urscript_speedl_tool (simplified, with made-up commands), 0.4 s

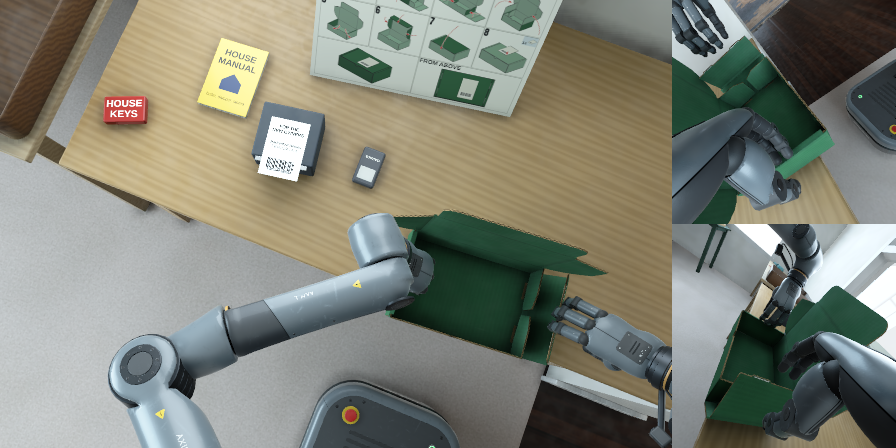R 395 969 -31, -17 98 14, -78 -22 59, 56, tips 17 12 123, 27 83 125, 6 85 125, -16 84 121. L 103 1030 71, -24 97 7, -92 -25 29, 27, tips 17 -23 124, 25 -66 124, 6 -68 124, -15 -70 121. Base. Camera 1888, 0 99 16, 100 0 0

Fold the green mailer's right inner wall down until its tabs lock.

right: speedl(in_tool([-0.009, -0.071, 0.046, -0.52, -0.12, 0.41]), a=5)
right: rq_move(102)
right: set_thumb([0.000, 0.000, 0.000])
right: set_index([0.000, 0.000, 0.000])
right: set_middle([0.000, 0.000, 0.000])
right: set_ring([0.000, 0.000, 0.000])
left: speedl(in_tool([0.000, -0.002, 0.010, 0.00, 0.00, 0.01]), a=5)
left: rq_move(167)
left: set_thumb([0.000, 0.000, 0.000])
left: set_index([0.001, -0.010, 0.000])
left: set_middle([0.000, -0.002, 0.001])
left: set_ring([0.000, 0.000, 0.000])
set_base([0.000, 0.000, 0.000])
